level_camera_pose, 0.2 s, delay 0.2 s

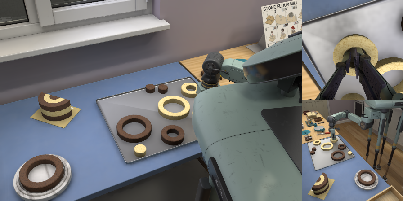R 242 826 957, 0 100 0, -99 0 -16, 9. Base. Camera 872, 1 62 78, 100 -2 0
R561707489500600500401500484009 B500500500

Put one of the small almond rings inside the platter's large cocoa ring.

R554698486500600500401500484010
